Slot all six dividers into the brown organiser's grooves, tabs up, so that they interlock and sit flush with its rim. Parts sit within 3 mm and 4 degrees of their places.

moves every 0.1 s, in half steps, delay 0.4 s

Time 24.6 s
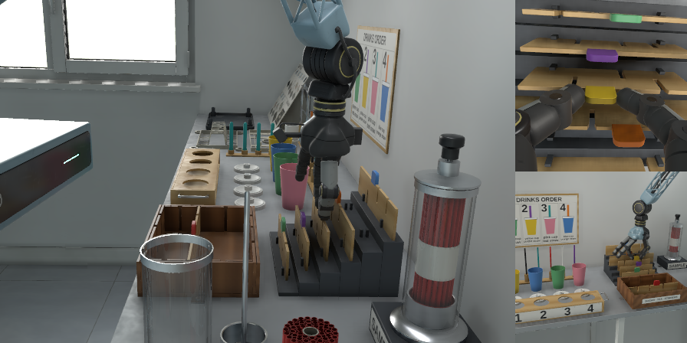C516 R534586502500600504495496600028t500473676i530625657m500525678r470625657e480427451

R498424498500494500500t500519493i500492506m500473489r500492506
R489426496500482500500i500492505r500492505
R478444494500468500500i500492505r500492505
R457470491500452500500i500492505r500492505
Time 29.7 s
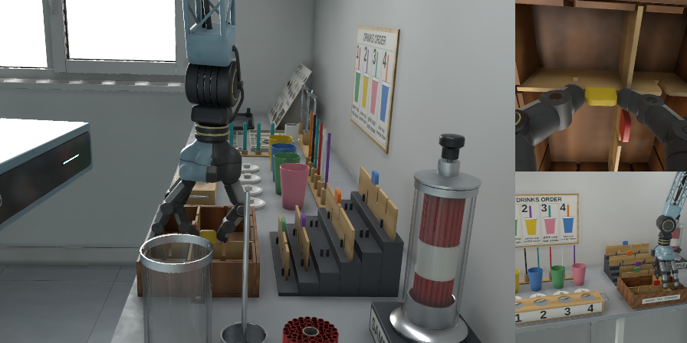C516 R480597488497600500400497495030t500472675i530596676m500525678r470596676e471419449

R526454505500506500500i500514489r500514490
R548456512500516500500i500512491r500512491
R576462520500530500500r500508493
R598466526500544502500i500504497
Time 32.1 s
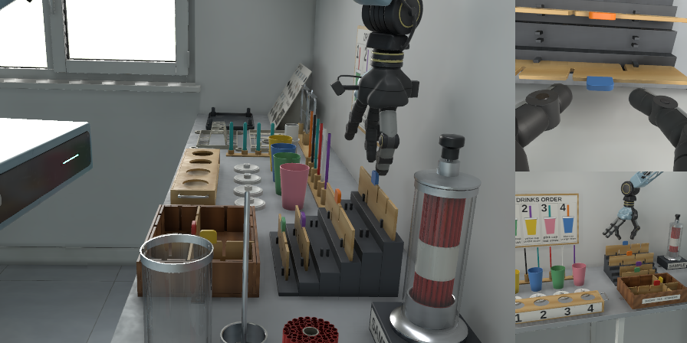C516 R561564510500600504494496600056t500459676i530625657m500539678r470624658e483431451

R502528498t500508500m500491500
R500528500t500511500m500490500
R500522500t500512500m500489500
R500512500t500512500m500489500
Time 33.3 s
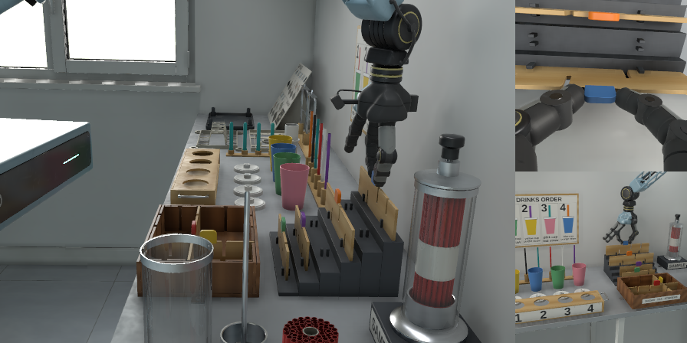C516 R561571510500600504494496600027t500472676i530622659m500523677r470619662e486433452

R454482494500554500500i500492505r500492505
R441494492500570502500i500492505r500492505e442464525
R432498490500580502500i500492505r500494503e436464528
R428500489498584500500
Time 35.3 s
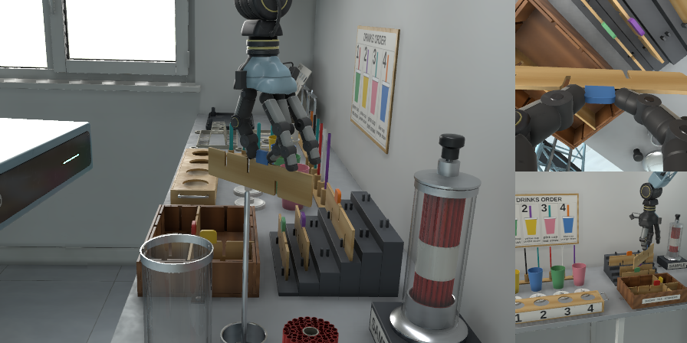C516 R503561501503600498567496426025t500473675i530599675m500522677r470596676e432407465

R481534496500524500500
R491522498500510502500
R498512500
R500506500500500500500
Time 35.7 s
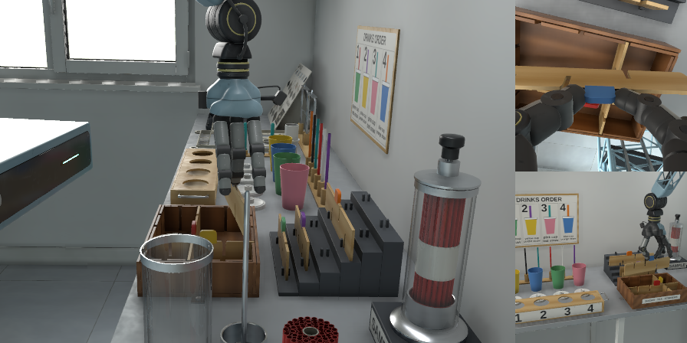C516 R489572499501600496517496401025t500473675i530599675m500522677r470596676e425410473

hold
hold
hold
R502504498
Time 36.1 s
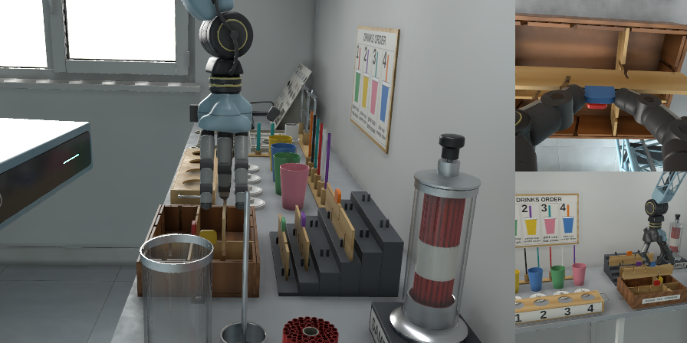C516 R487577498500600496506496400025t500473675i530599675m500522677r470596676e427412477

R499510496502500500500
R499512496
R500512498
R500510500
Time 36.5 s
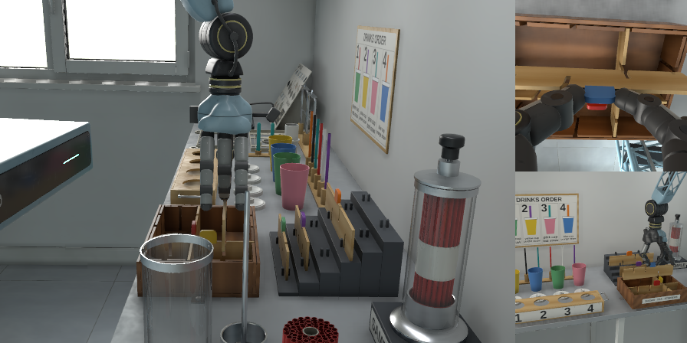C516 R487578498501600496505496400025t500473675i530599675m500522677r470596676e427412477

R500510500
R500508500
R500510498
R500514500
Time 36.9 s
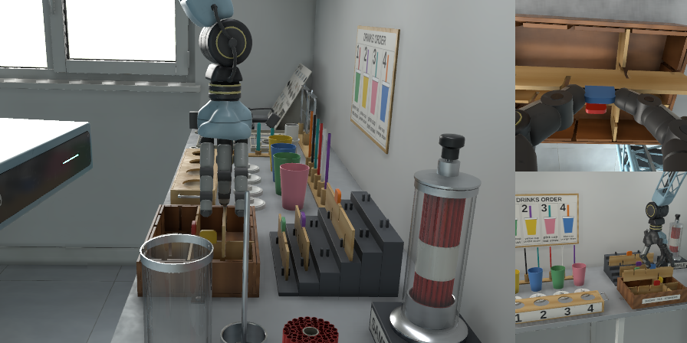C516 R487581498501600497505497400025t500473675i530599675m500522677r470596676e428413478

R500520500
R500524500
R500528500
R500528498
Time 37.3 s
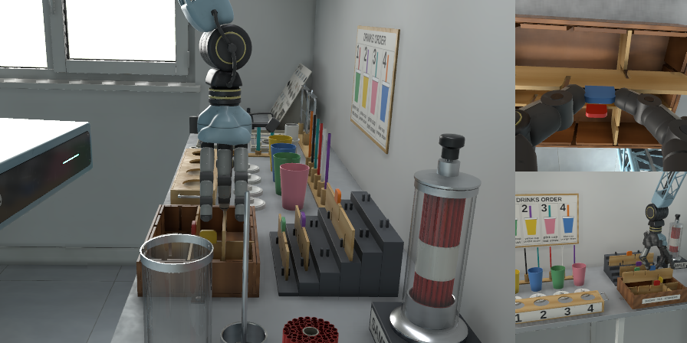C516 R487583498501600497505497400025t500473675i530599675m500522677r470596676e430414479

R500530498
R500530500
R500526500
R500520500
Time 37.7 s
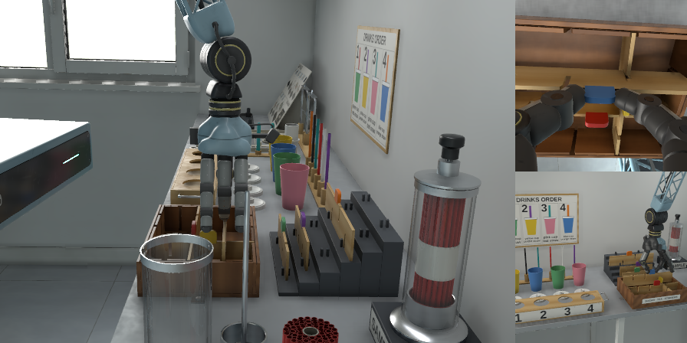C516 R487588498501600497505497400025t500473675i530599675m500522677r470596676e433417482

R500514500
hold
R500502500
hold
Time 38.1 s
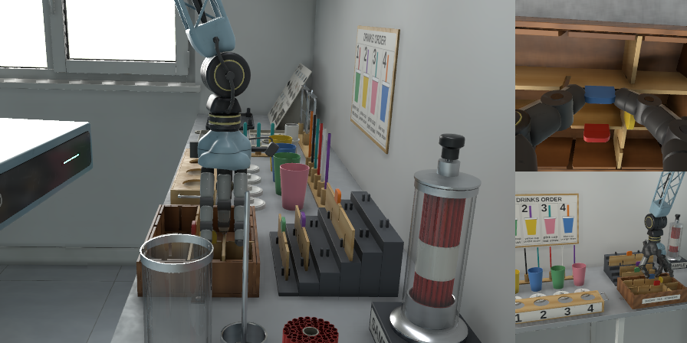C516 R487595498501600497505497400025t500473675i530599675m500522677r470596676e438421485

hold
R500500498t500510497m500486495r500499500
R500502498t500499500m500499500r500499500
Rm500501500r500501500
R500502500r500501500
R500500500t500499500
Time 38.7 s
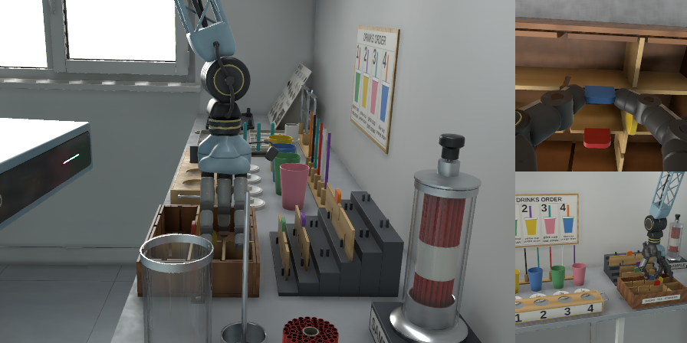C516 R487596498501600497505497400025t500473675i530599675m500522677r470596676e439422486

R500496500m500500499
R500484500t500495500i500502499m500504500r500502499
R500470498t500490500i500513492m500511500r500515492
R500446498500492500500t500488500i500516490m500513500r500517490
R502430500500482500500i500515490m500510500r500515490
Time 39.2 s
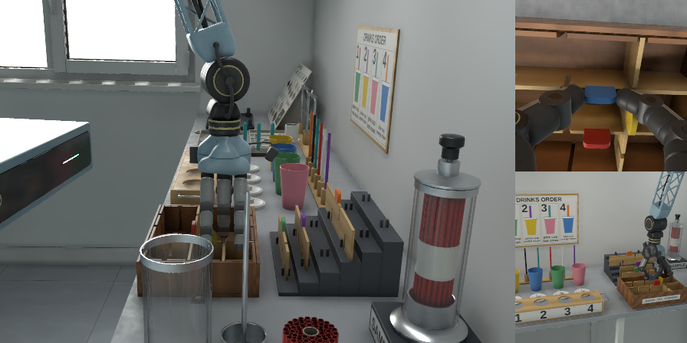C516 R487596498501600497505497400030t500471675i530599675m500525678r470596676e440422485

R504436501500466500500t500496500i500514490r500511492
R511456502498448500500i500510492r500512490
R520480506498432500500i500507494
R524494507500422500500r500506495
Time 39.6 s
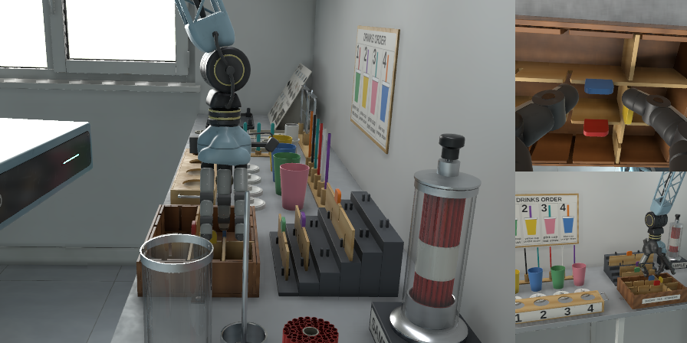C516 R487590498501600497508497400047t500463675i530609669m500534678r470608670e435418482

R528500506500416500500
R528502506500416500500
R528506508500416500500
R530508508500416500500
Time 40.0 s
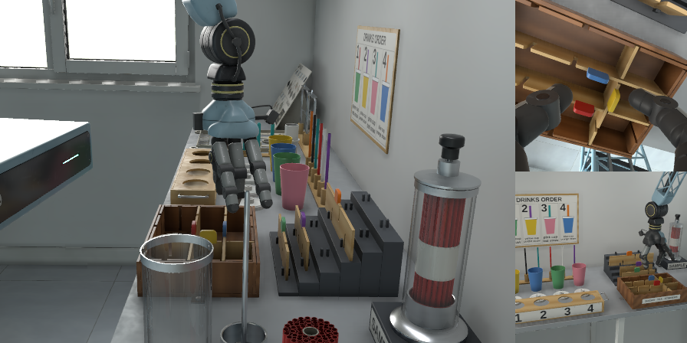C516 R489580498502600497543496410055t500459675i530623659m500538678r470621660e433412474

R530510508500416500500
R530512508500414500500
R528514508500414500500
R530514506500416500500
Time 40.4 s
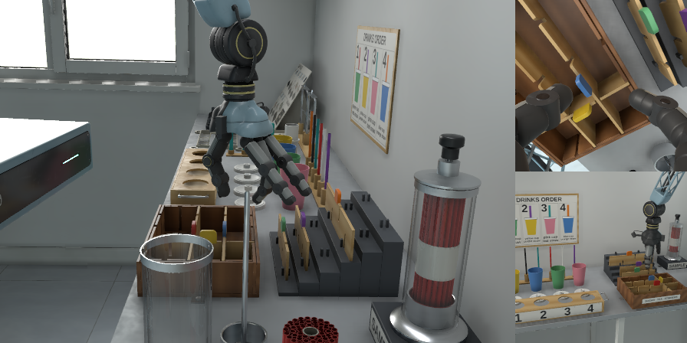C516 R495580500504600499588496453055t500459675i530624657m500538678r470625657e442412469

R530512508502416500500
R528512506500416500500
R530512508500416500500
R530514508500416500500
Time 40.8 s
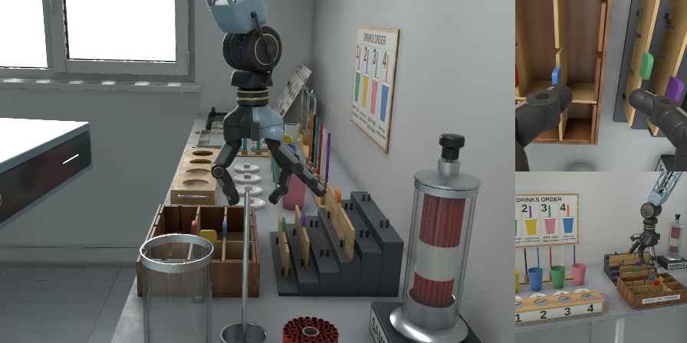C516 R501583502504600500599496516055t500459675i530624657m500538678r470625657e453415464

R530514506500416500500
R528512506502418500500
R524512507502428500500
R522510506500442500500
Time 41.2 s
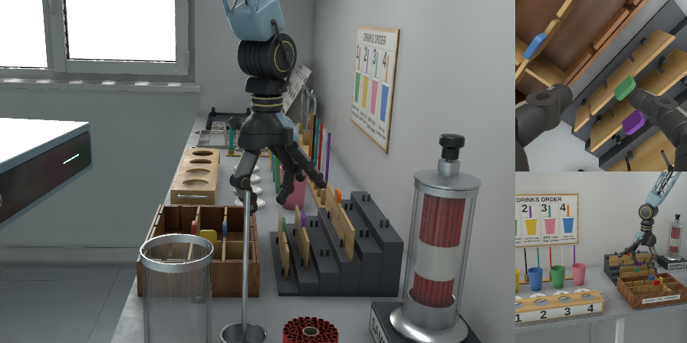C516 R508586504503600502569496572055t500459675i530624657m500538678r470625657e464418458

R513506503500460500500
R509502502500476500500
R504502499500490500500
hold
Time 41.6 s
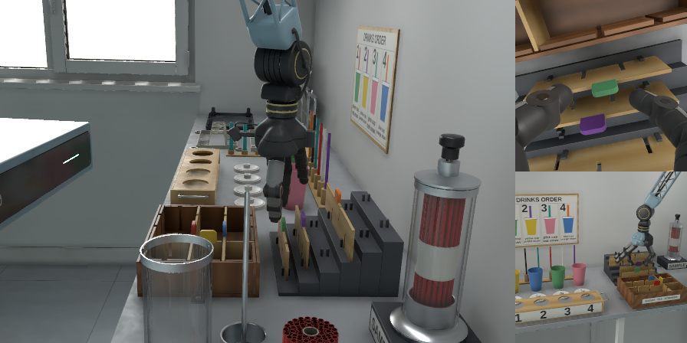C516 R514589506501600504516496599055t500459675i530624657m500538678r470625657e475423450

hold
hold
R498508500t500501500m500499500
R498518502t500505500m500496500
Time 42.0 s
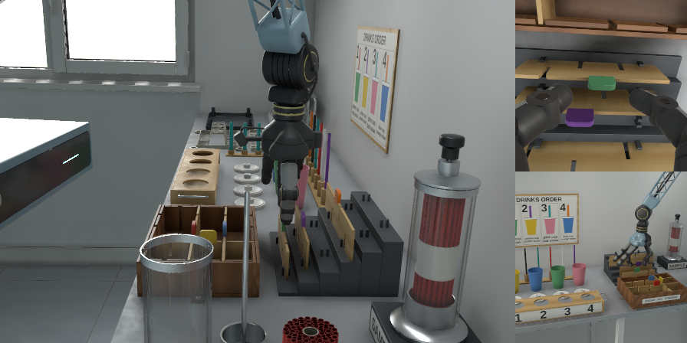C516 R516590506500600504494496600055t500459675i530624657m500538678r470625657e479426448

R500526502t500508500m500492500
R500528500t500511500m500490500
R500522498t500511500m500489500
R500512500t500511500m500489500
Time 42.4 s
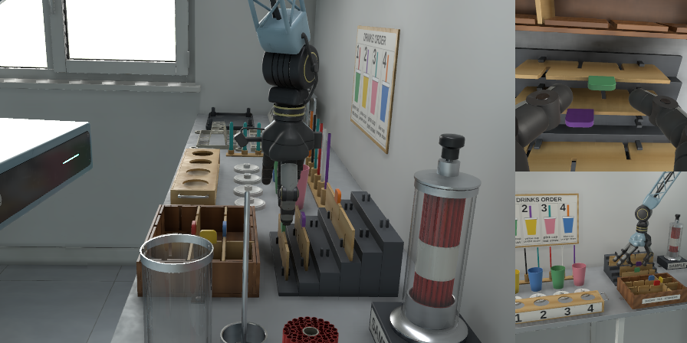C516 R516590506500600504495496600055t500459675i530624657m500538678r470625657e480426448

R500504500t500501500m500499500
R500500500t500505499i500498502m500493498r500499501
R500494500t500511496i500493506m500481493r500495504
R500484500t500518493m500472488r500492507
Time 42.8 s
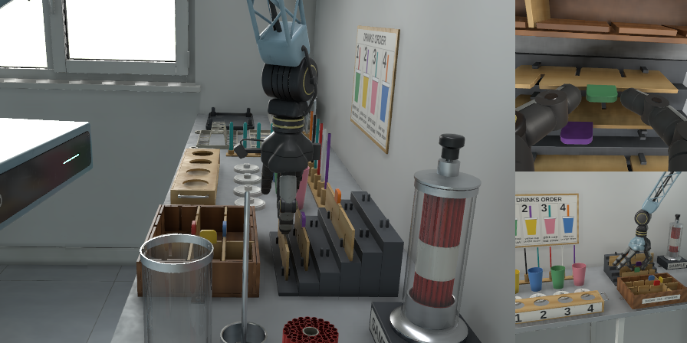C516 R516596506500600504495496600035t500470675i530624657m500528678r470625657e482429451

R498466500i500492506m500474489r500493506
R498452500t500518493i500492506m500473489r500492506
R498442498500508502500t500518494i500492506r500491506
R496438501500518502500i500492505r500493505
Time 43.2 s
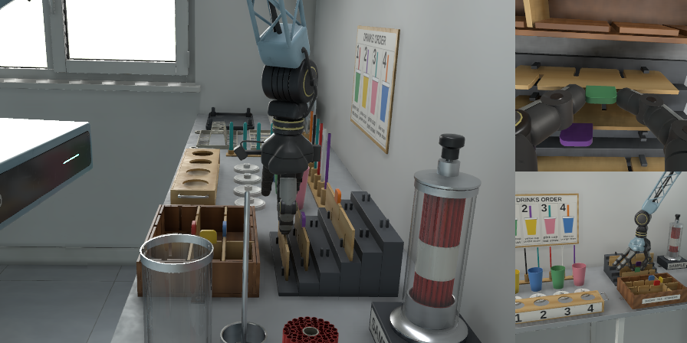C516 R516596507500600504495496600027t500473675i530622659m500524677r470623659e482429451

R481442506500534500500i500492505r500492505
R464448514500552500500i500492505r500492505
R448458524500568500500i500492504r500494503
R438468528500578500500r500495502
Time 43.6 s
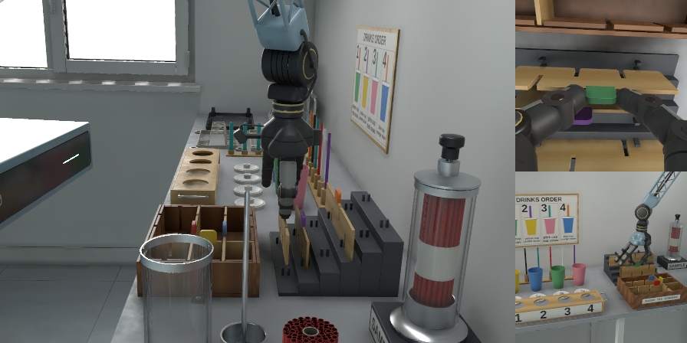C516 R516587507500600504497496600025t500474675i530612667m500523677r470612667e478424447

R431478529500578502500i500496502r500496502
R431484531500574502500i500495502r500495503
R433494529500572500500r500495502
R435502530500570500500
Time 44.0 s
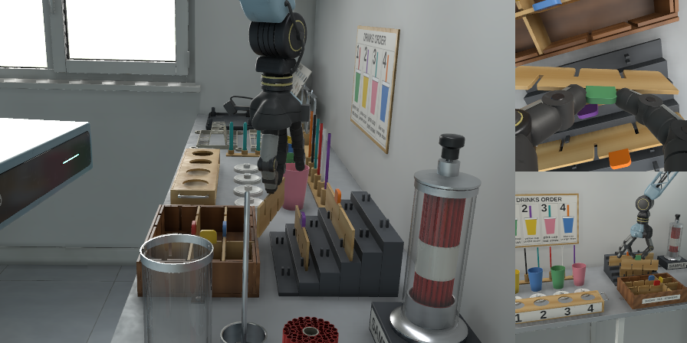C516 R509575509502600504533495594025t500474675i530602673m500523677r470603673e465415449

R435510528500568502500
R438518526500564502500r500499500
R444524524500556500500
R459520519500540500500
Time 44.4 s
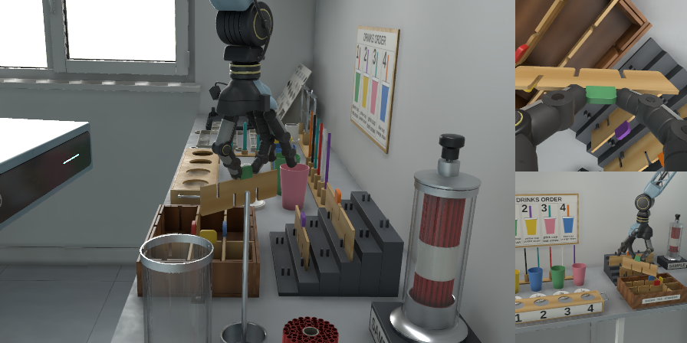C516 R494572516503600503579495561025t500474675i530596676m500523677r470598675e450410458

R475514509500524500500
R490506502500512500500
hold
hold
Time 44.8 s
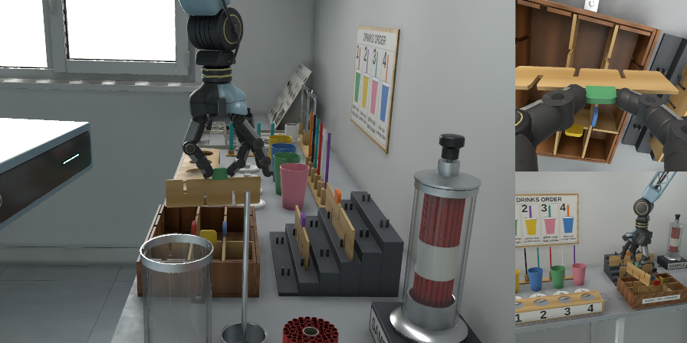C516 R481576521504600502598496518025t500474675i530595676m500523677r470595676e440411468

hold
hold
hold
R500506500500502500500
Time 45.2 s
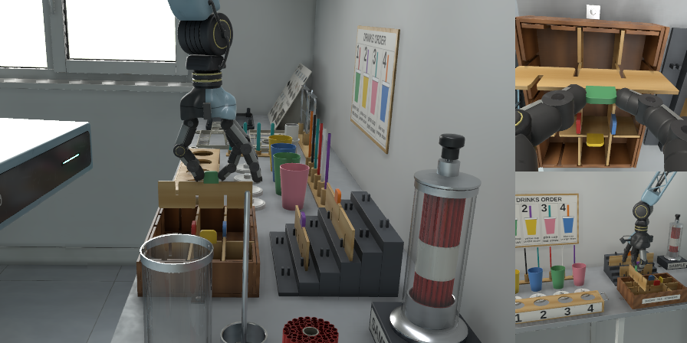C516 R478578523504600501600496506025t500474675i530595676m500523677r470595676e438412471

R502512498500502502500
R502514500
R500510500
R498510500
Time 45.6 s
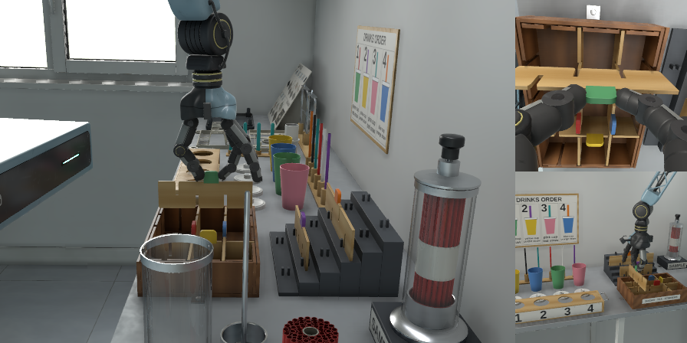C516 R478578523504600501600496506025t500474675i530595676m500523677r470595676e438412471

R498510498
R502510498
R500510498
R500514500
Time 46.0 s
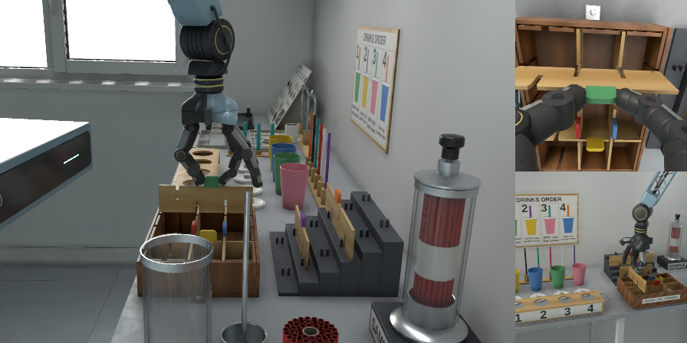C516 R478580523503600501600497505025t500474675i530595676m500523677r470595676e439413472

R500518500
R500524500
R500528500
R500530500
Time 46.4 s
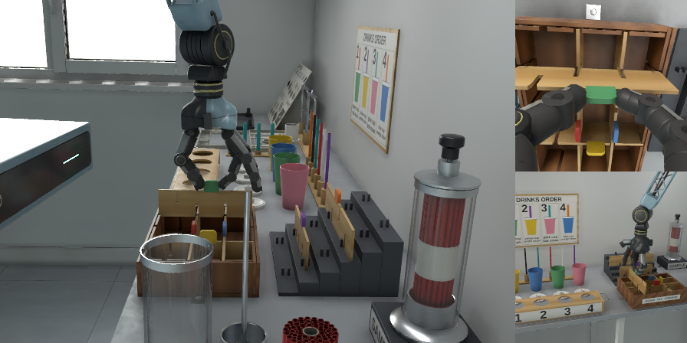C516 R478583523503600501600497505025t500474675i530595676m500523677r470595676e440414473

R500530500
R500530498
R500526498
R500522500
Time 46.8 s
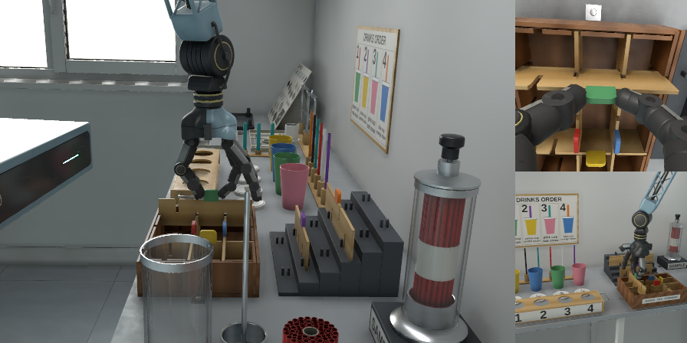C516 R478588523503600501600497505025t500474675i530595676m500523677r470595676e442417477

R500514500
R500506500
hold
hold
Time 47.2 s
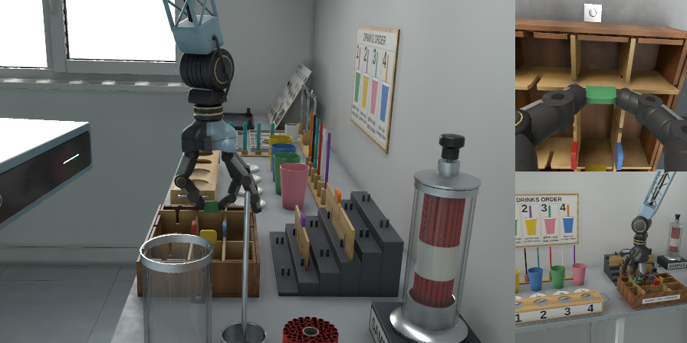C516 R478595523503600501600497505025t500474675i530595676m500523677r470595676e445421481

hold
R500502498t500509497m500486495
Rt500499500m500499500
R500502500m500501500
hold
R500500500t500499500
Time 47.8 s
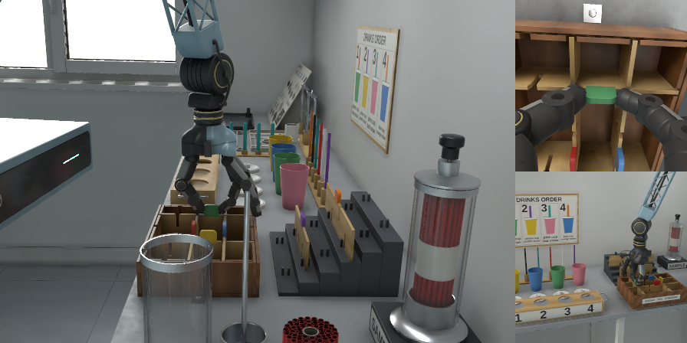C516 R478596523503600501600497505025t500474675i530595676m500523677r470595676e446422482

R500498500m500500499
R500490500t500495500i500502499m500504500r500502499
R500482498t500490500i500515492m500510500r500514493
R502468498t500487501i500517491m500513501r500520489
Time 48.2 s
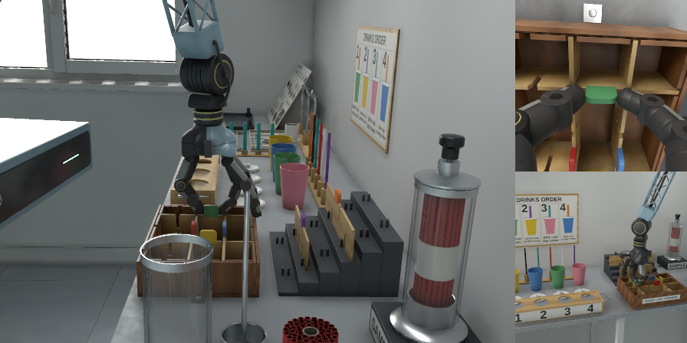C516 R478596523503600501600497505029t500473675i530595676m500526677r470595676e446423482

R508458498500502500500i500516490m500509501
R525456495500508500500t500495500i500515489r500515489
R547458490500518500500t500498500i500513490r500511491
R572464484498536500500m500501500r500509493
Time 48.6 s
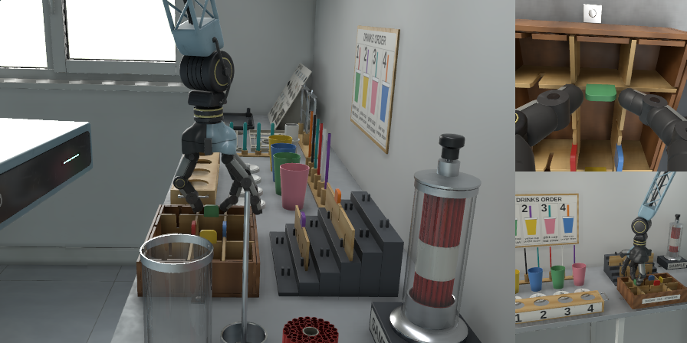C516 R478595523503600501600497505038t500468675i530599674m500530677r470599674e445421481

R590466481498552500500i500505496
R604468478500568500500
R611468476500580500500
R615470475500586498500
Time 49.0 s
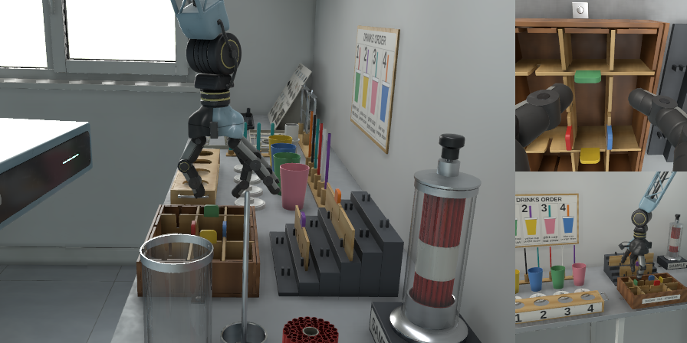C516 R483585522504600501600496499055t500459676i530620661m500538678r470620661e444417475

R613472476498586498500
R611476476498586500500
R611482476500584498500
R598494479500574498500
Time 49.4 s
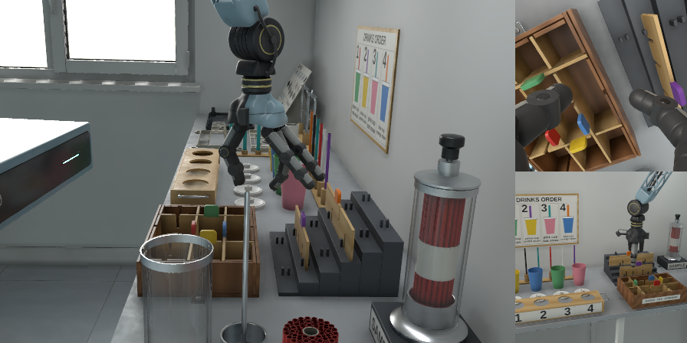C516 R505578517503600499587497451056t500459676i530624657m500539678r470625657e447418474

R578504483500560498500
R555510488500540498500
R533508493500524498500
R514504497500512498500
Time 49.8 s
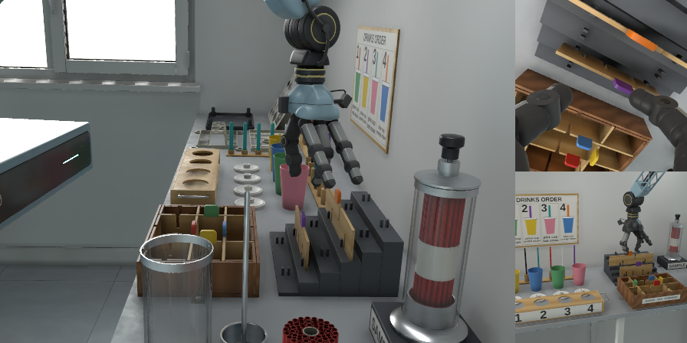C516 R530573512501600497540496408056t500459676i530625657m500539678r470624657e453424479

R503500497
hold
hold
R498510500t500502500m500498500
